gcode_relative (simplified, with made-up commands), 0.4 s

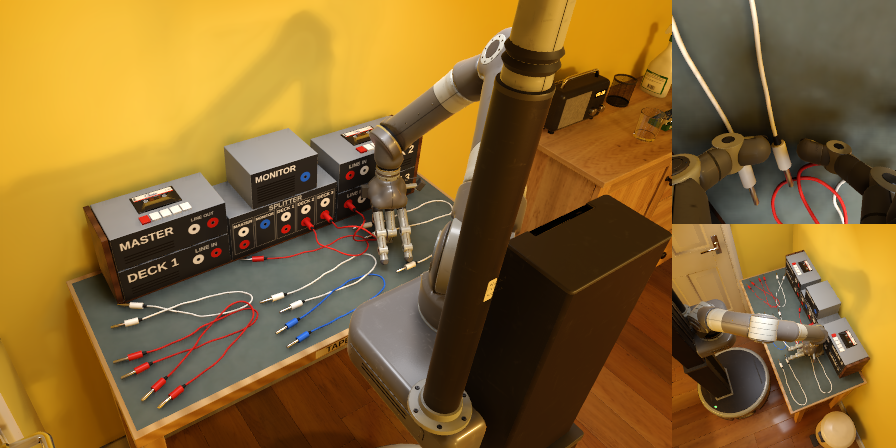R 535 -225 8, -7 2 -100, -93 37 7, 24, tips 0 -25 158, 30 125 157, 0 22 160, -30 122 159. Camera -363 570 996, 63 -45 -63, -55 -83 4

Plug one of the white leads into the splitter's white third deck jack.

G91 G1 X0.2 Y0.7 Z-0.2 A0.0 B0.0 C0.0 S24.0
